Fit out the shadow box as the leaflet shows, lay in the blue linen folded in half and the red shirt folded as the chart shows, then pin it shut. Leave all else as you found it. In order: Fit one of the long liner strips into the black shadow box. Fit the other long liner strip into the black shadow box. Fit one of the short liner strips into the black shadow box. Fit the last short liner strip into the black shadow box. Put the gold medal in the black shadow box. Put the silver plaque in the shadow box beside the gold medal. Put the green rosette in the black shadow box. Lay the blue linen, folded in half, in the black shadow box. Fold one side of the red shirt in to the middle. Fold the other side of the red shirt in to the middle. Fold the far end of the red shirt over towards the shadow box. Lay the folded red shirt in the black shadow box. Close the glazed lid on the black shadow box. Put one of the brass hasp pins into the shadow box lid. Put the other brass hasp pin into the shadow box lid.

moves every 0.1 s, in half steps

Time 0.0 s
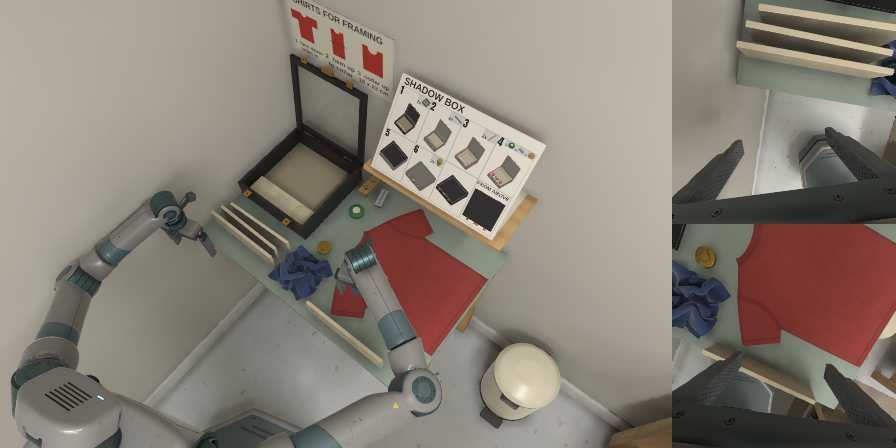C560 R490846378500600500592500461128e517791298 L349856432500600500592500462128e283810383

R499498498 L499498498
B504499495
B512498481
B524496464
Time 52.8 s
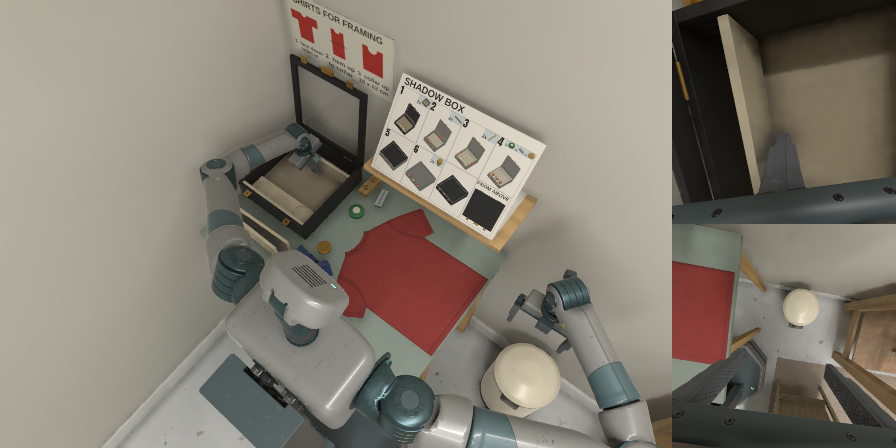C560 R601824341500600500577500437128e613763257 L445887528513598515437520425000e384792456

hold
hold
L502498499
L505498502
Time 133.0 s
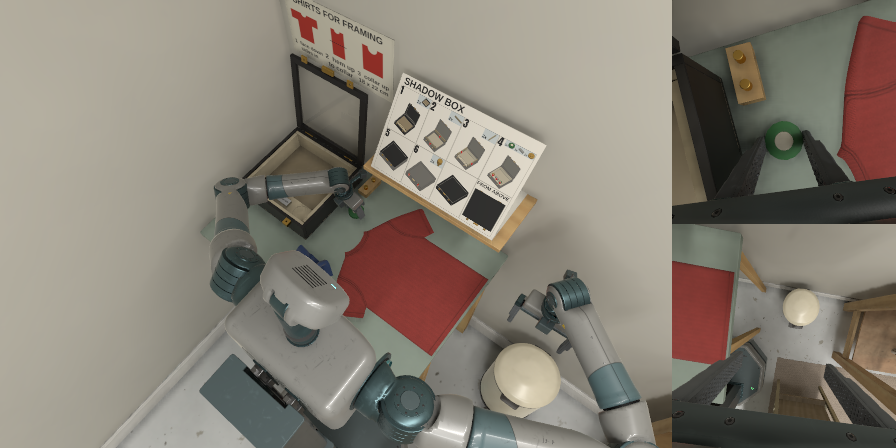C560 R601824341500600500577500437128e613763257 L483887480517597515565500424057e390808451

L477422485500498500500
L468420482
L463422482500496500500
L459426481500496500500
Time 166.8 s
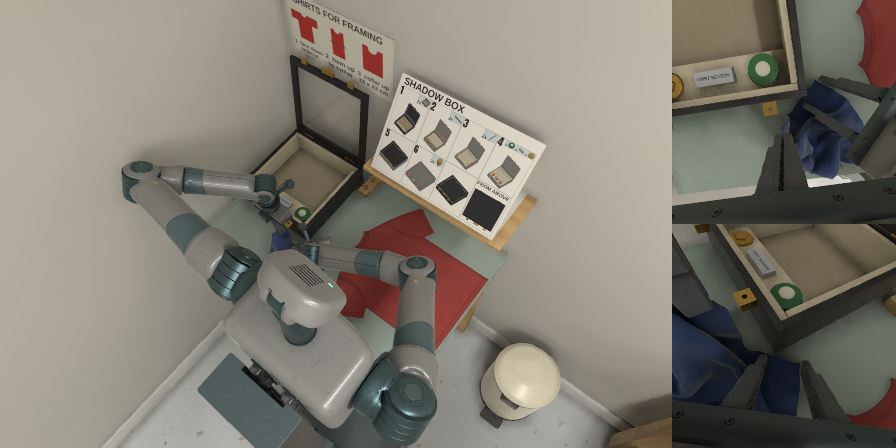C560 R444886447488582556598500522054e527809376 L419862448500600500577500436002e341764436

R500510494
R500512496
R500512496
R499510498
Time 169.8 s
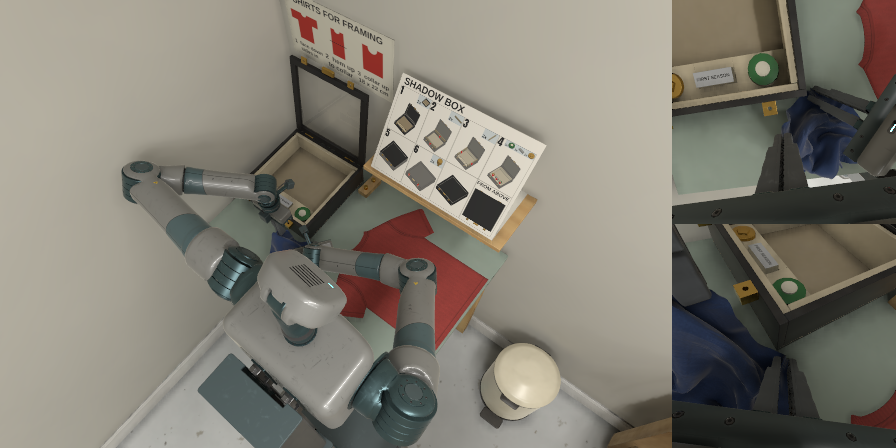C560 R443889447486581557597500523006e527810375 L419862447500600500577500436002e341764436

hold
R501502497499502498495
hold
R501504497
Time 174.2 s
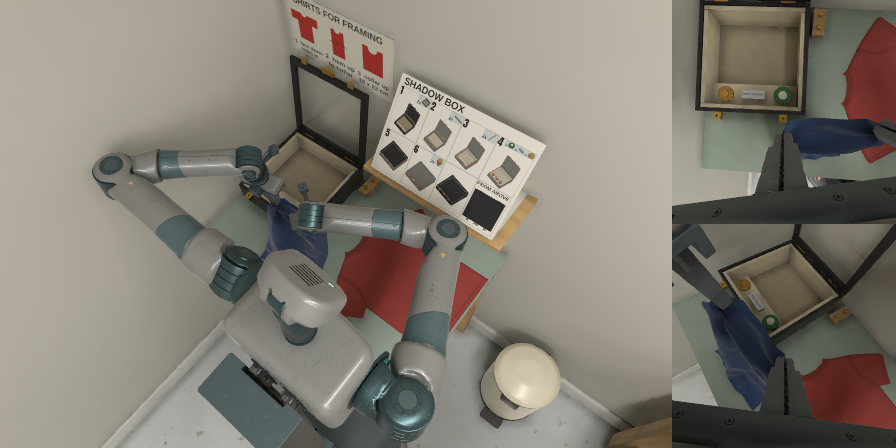C560 R455823435493588547599500515002e542772385 L422822454507599514588500452002e334746428

R509418495e500454506 L498420501502500499500
R509420495497504499500e498460505 L499420503
R509420495 L499420503502498499500
R509420495 L497420503502498499500
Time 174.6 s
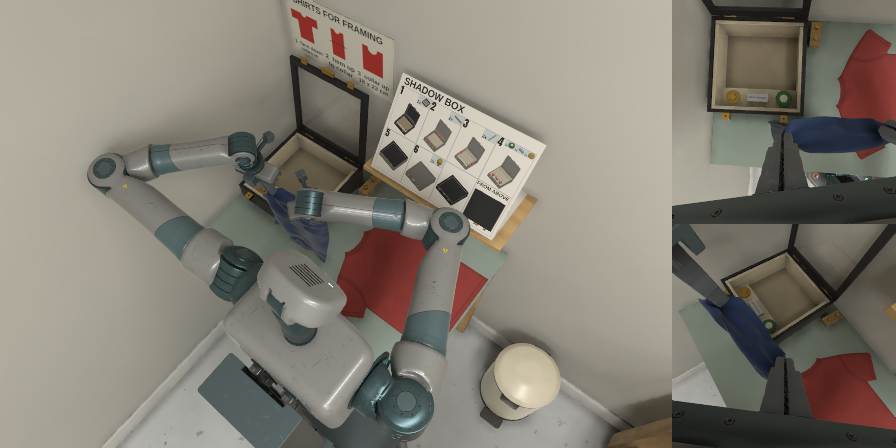C560 R456809435493589546599500513002e542764386 L422808454508599515588500452002e333744427

R509420495497502499500 L496420501
R511420494e504418499 L496420501502500499500e502512506
R510418492497502499500e501412497 L496420501
R511418494e500416496 L496420501504500500500
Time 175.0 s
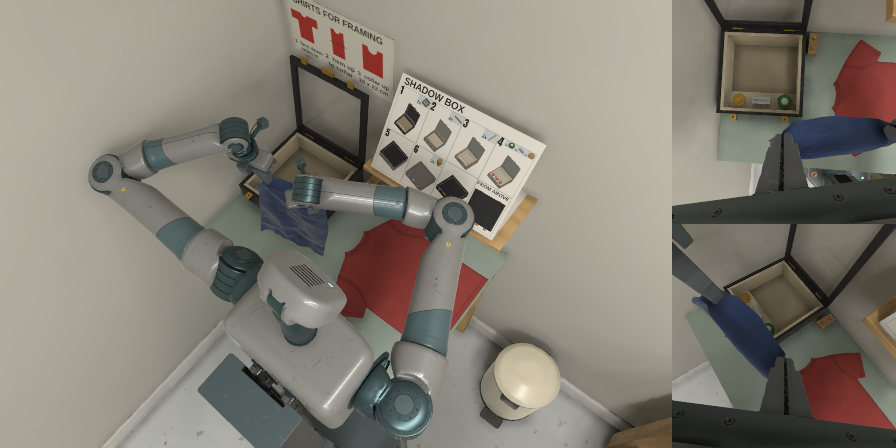C560 R457795434494589545599500513002e543752386 L421794455509598516588499453002e334745427

R509418495497504499500e499412492 L498420501
R511420494e502414489 L496420501
R512420493497504499500 L497420503
R512424493e497428486 L497424503503500501500
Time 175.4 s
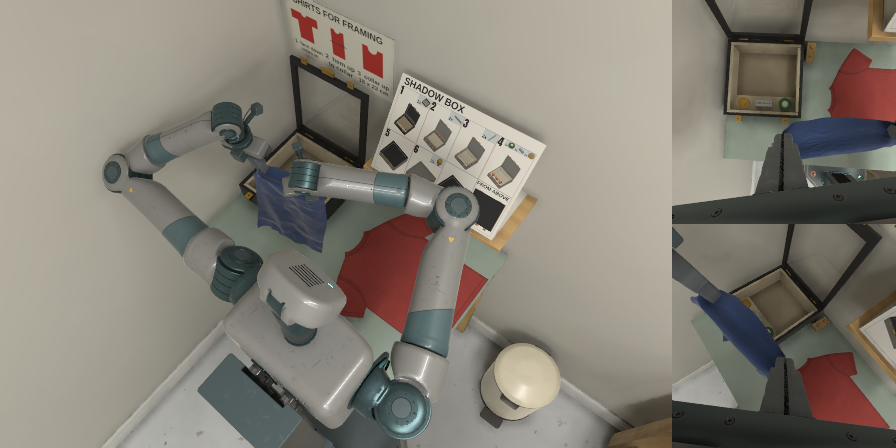C560 R458781434494590544599501511002e543737384 L421781456510598517588499452002e338750433

R511446494e500450489 L496448501
Re499466492 L494474502
hold
hold
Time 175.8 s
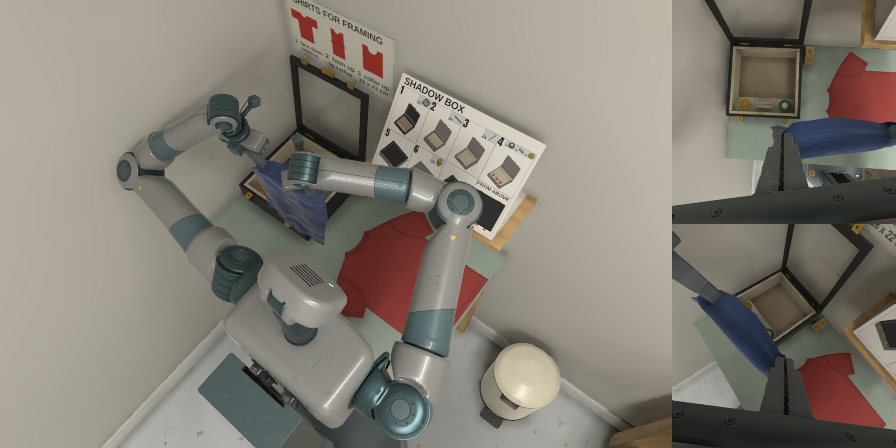C560 R458776434494590544599501511002e543731383 L421776456511598517588499452002e343755439

hold
L496498500
hold
hold
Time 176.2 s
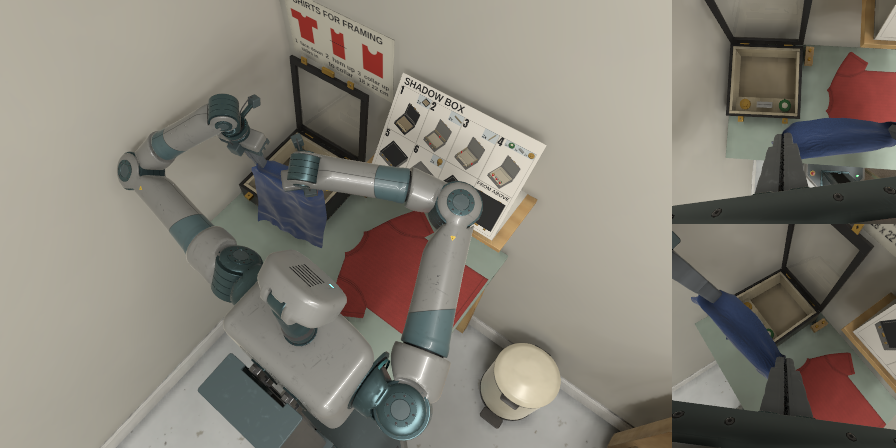C560 R458776434494590544599501511002e543730383 L421776456511598517588499452002e344756439

hold
hold
hold
hold
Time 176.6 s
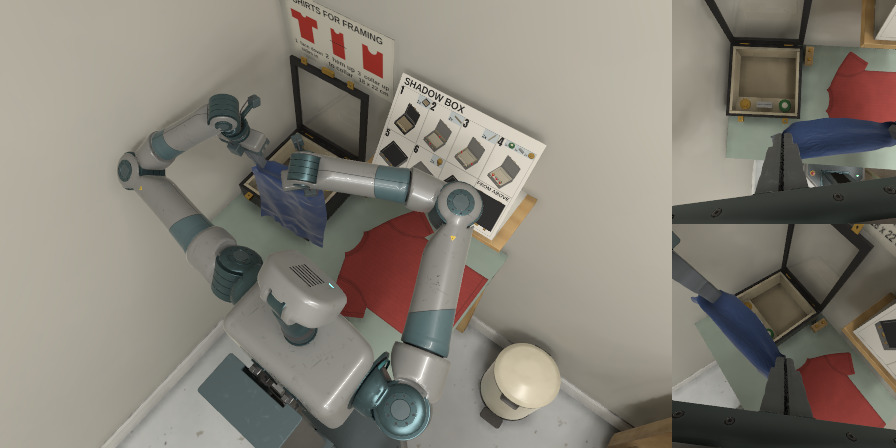C560 R458776434494590544599501511002e543730383 L421776456511598517588499452002e344756439

hold
hold
hold
hold
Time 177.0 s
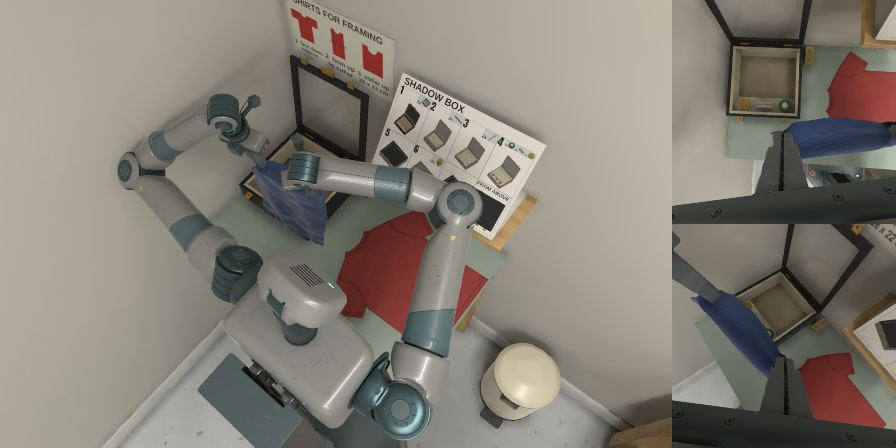C560 R458776434494590544599501511002e543730383 L421776456511598517588499452002e344756439

hold
hold
hold
hold
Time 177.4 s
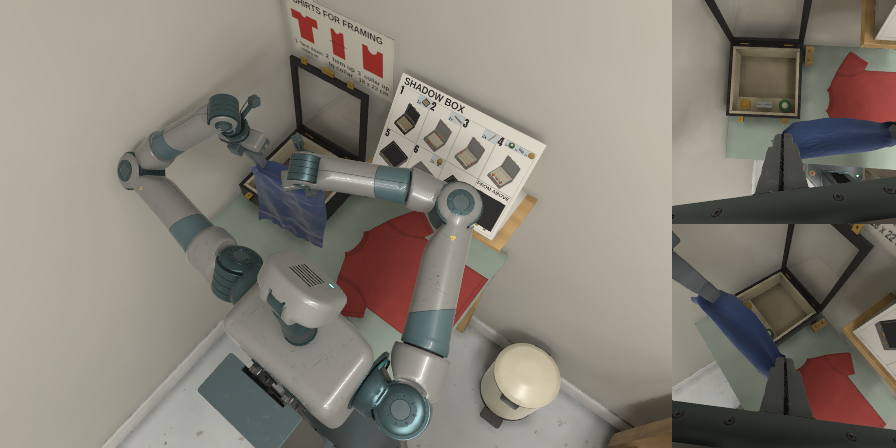C560 R458776434494590544599501511002e543730383 L421776456511598517588499452002e344756439

hold
hold
hold
hold
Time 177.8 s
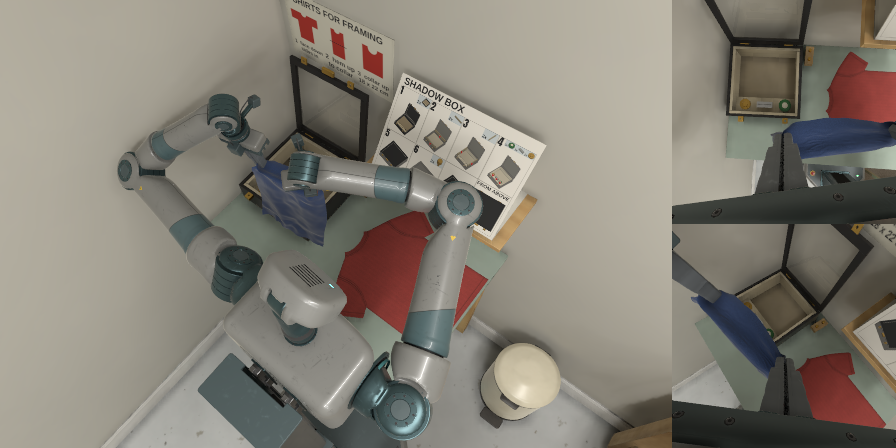C560 R458776434494590544599501511002e543730383 L421776456511598517588499452002e344756439

hold
hold
hold
hold
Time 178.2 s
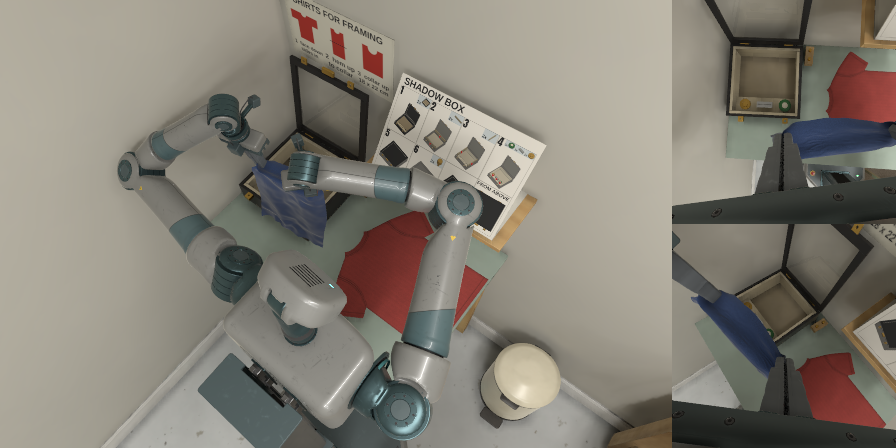C560 R458776434494590544599501511002e543730383 L421776456511598517588499452002e344756439

hold
hold
hold
hold
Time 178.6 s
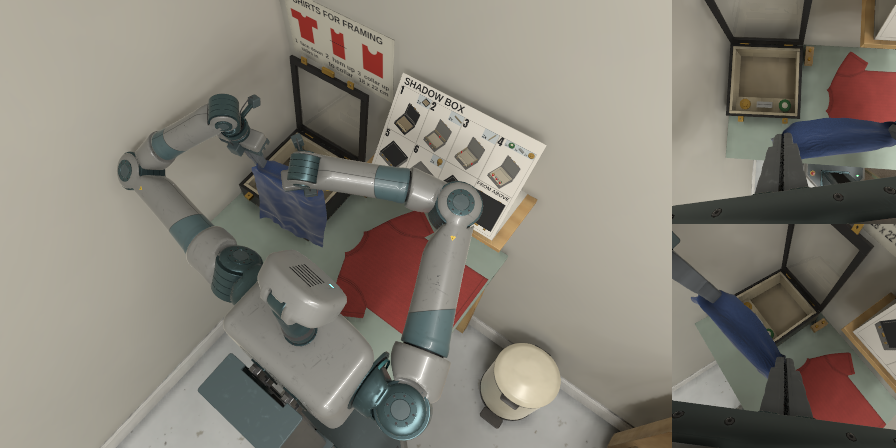C560 R458776434494590544599501511002e543730383 L421776456511598517588499452002e344756439

R509500496 L497500503
R515500507499502496500 L509506514508498499500
R525500520 L521512528516498496500
R533502530500504496500 L531516537521500494500
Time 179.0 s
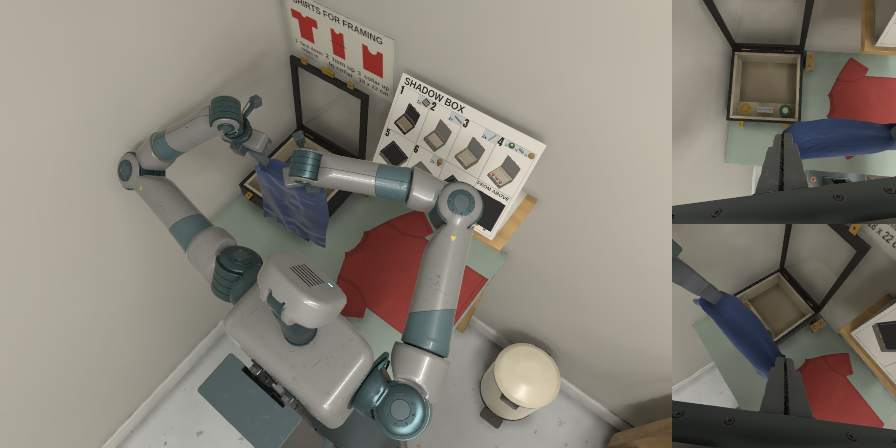C560 R460776437495590544600501510002e543730383 L424777459513597521588499453002e344756439

R536502533503504497500 L537516542523500493500
R537500535503504497500 L539516541524500491500
R534500534503504497500 L539516541524500491500
R532500535 L537516542522500491500
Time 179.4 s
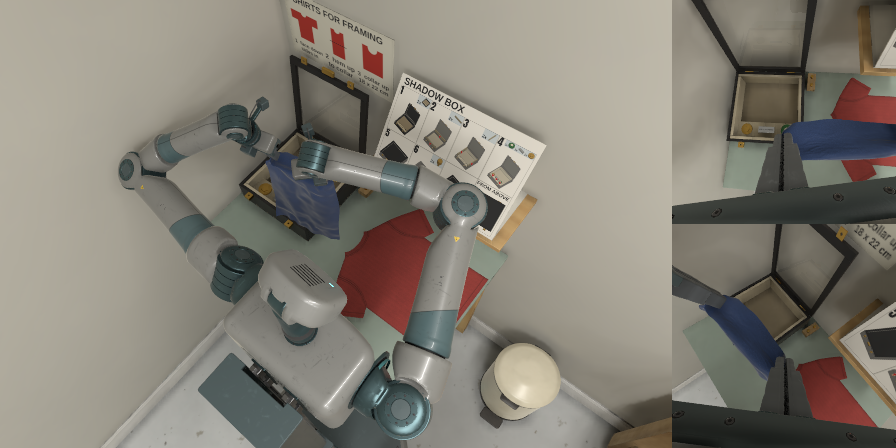C560 R466776443497589545600500507002e545731382 L430780466518592534588500452002e344757439

R531500535503504497500 L537516542522500491500
R531500537 L539516541522498490500
R531500535504504499500 L538516537522498490500
R524500523 L526510524517500494500
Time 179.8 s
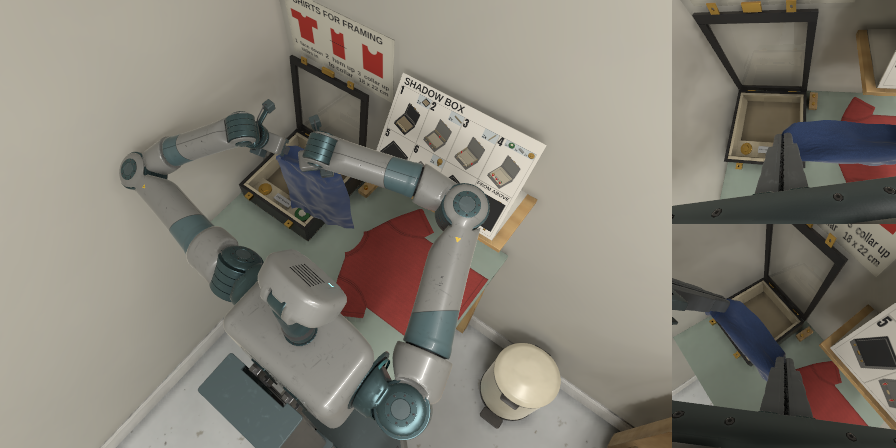C560 R471776450498588547600499506002e547731382 L437783473523587544588501453002e344758439

L515504511
hold
hold
hold
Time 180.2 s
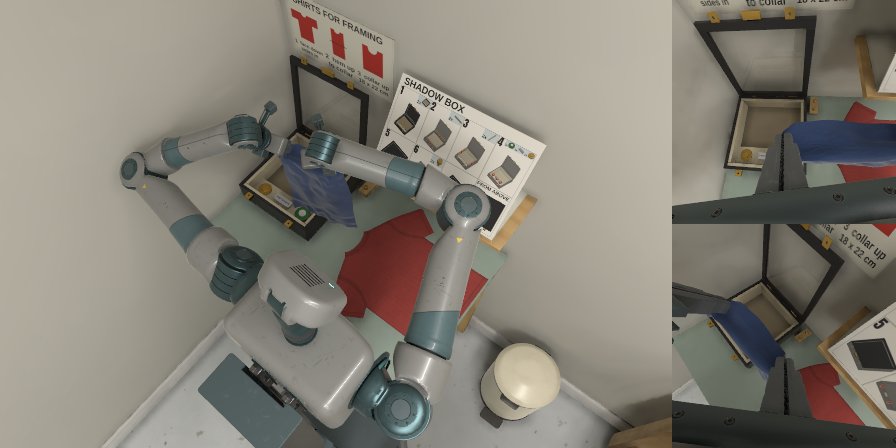C560 R472776451499588547600499505002e547732381 L438783474524585546588501452002e344758439

L501500497
R505500496 L503500497 B500500501
R509498495 L507498497 B500501503
R514498492500502500500 L514498497500502500500 B500501505
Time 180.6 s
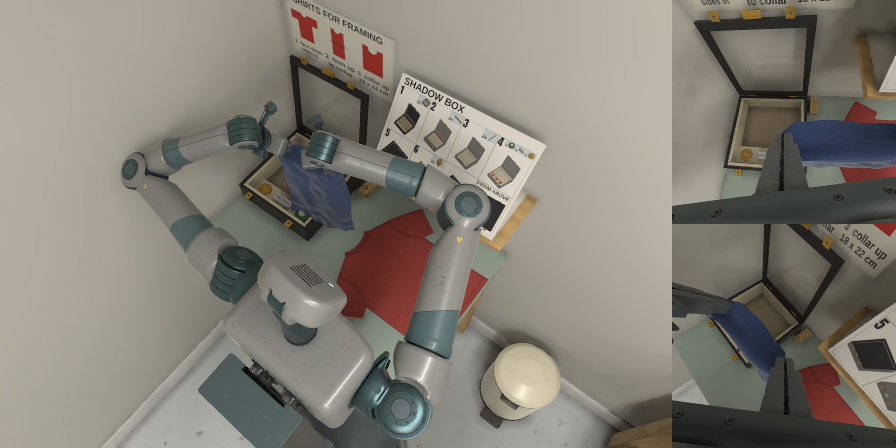C560 R472776451498588547600499506002e547732382 L438784474524585546588501453002e344759440

R518498491500504500500 L521498499 B500501506
R524498491499506498500e512508498 L527498498500504500500 B500501508
R530498489499506498500 L533498496 B499502511
R534498489500506500500 L537498497503506501500 B499503513
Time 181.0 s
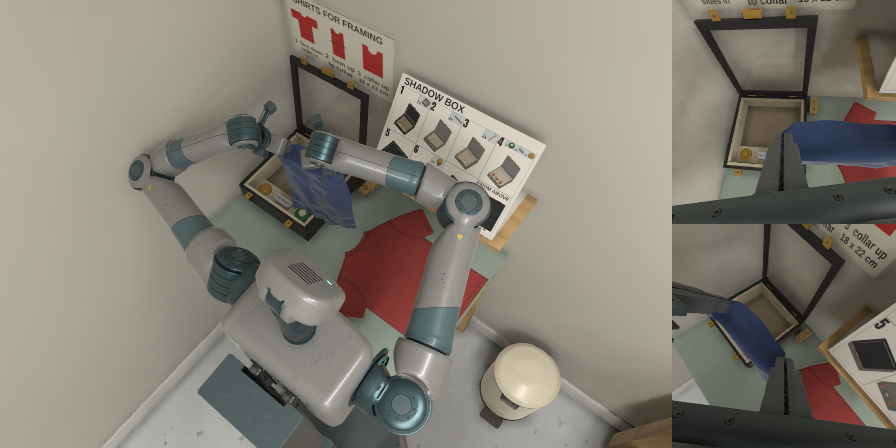C560 R471776451498588547600499506002e548733383 L437784474524585546588501453002e346764442

R538496488500506500500 L541498495503506501500 B500503514
R544496487500508500500 L548498497501508502500 B500503515
R551498487499508498500 L557498498500508500500 B499503517
R554498486499510498500 L561498496500508500500 B499504518
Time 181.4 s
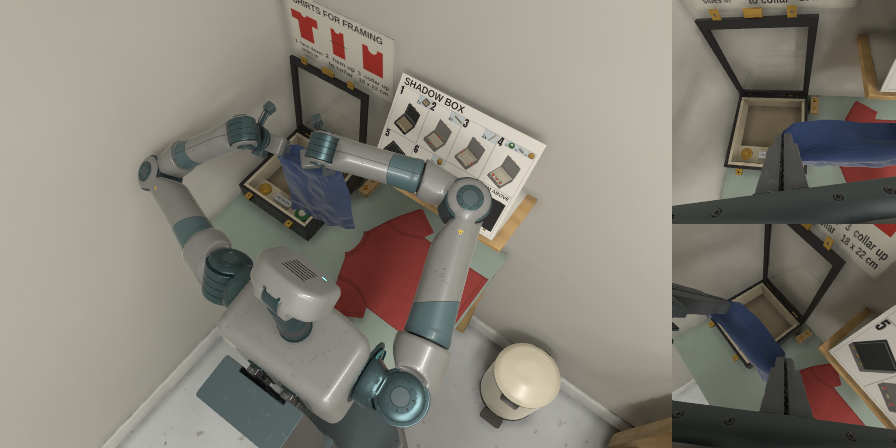C560 R471776451498588547600499506002e549733386 L437784474524585546588501453002e350770445

R555498481499510498500 L562496496502508499500 B499504519
R558496482500510500500 L565496497501510502500 B499504520
R562498483500510500500 L570498497501510502500 B499504522
R566498481500512500500 L573498496501512502500 B500504523
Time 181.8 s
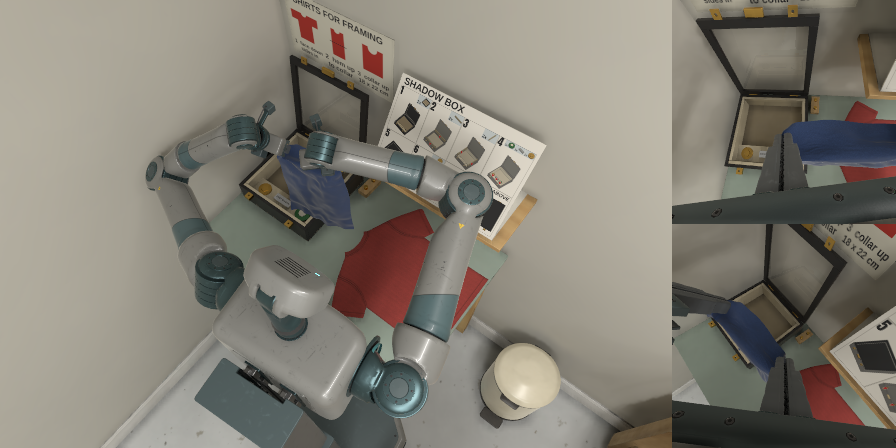C560 R470776451498588548600499506002e550733390 L437784474523586546589501454002e353775448

R568498481497512499500 L578498496502512499500 B500504523
R568498483497512499500 L578498496502512499500 B499504523
R570496482499512498500 L578496496502512499500 B499505524
R569496480500512500500 L577496494500512500500 B499505525
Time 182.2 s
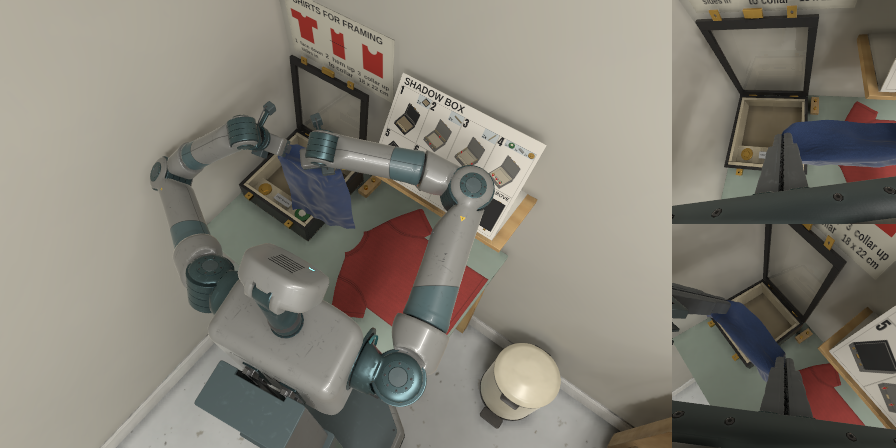C560 R471776451498588547600499506002e551733394 L437784474524585547588501453002e354777449

R569496478500512500500 L580496495500512500500 B499505525
R571498479500512500500 L580498495500510500500 B499505524
R572498481499512498500 L580498495502510499500 B499505524
R570498482499512498500 L578498496502512499500 B499504523
